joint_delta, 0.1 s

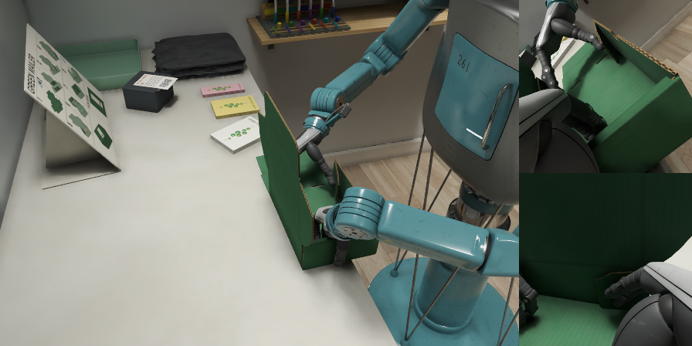R joints 12 33 -36 106 41 -32 48, 441 -76 44, -1 74 -67, 100 1 0, 96, tips 16 -14 121, 22 104 125, 4 105 126. L joints 34 22 -37 88 62 -75 -55, 448 96 18, 1 1 -100, -7 100 1, 51, tips 15 -14 124, 21 -81 126, 4 -78 125. Torso joints 310. Base. Camera 735 675 722, -19 -76 -62, -97 25 -1

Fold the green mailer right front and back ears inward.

R500482501500480489508500t503503502i501502499m500501500 L500498488485483498500499t500500500i501506500m499495501 B500500500
